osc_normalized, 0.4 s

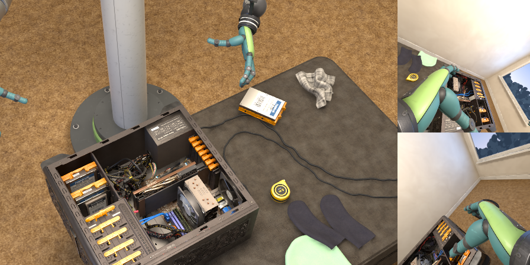R 567 -276 899, 42 79 -44, 85 -51 -11, 96, tips 15 -12 123, 21 106 124, 4 106 125, -13 107 122, -28 104 102. L 378 316 911, 51 -82 -25, -81 -56 18, 96, tips 15 36 108, 21 -128 109, 4 -128 110, -13 -126 109, -30 -121 88. Camera 1533 134 2211, -57 6 -82, 3 100 5

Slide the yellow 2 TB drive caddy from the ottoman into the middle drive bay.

[0.006, 0.019, -0.011, -0.028, -0.004, 0.021, -0.87, 0.000, 0.053, 0.006, 0.000, -0.053, 0.006, 0.000, -0.056, 0.000, 0.000, -0.056, 0.000, 0.000, -0.041, 0.019, -0.023, 0.021, -0.036, 0.003, 0.035, 0.048, -1.00, -0.003, -0.052, 0.043, 0.000, 0.050, 0.044, -0.001, 0.037, 0.037, -0.001, 0.022, 0.018, 0.010, 0.026, 0.026]
